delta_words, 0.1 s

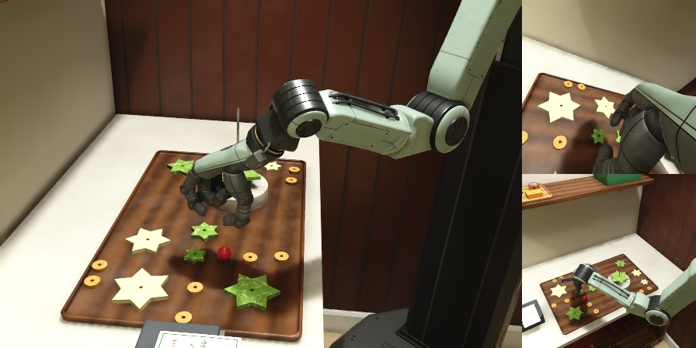R -60 512 777, -7 99 -7, -85 -2 52, 20, tips 22 29 128, 23 84 130, 8 52 89, -13 48 80. Base. Camera 624, 2 47 88, 100 -4 0

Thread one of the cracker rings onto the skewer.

R left 12 down 43 near 30 cw 1 tipright 1 open 1t500500500i500501500m500500500r500500500 B500500500
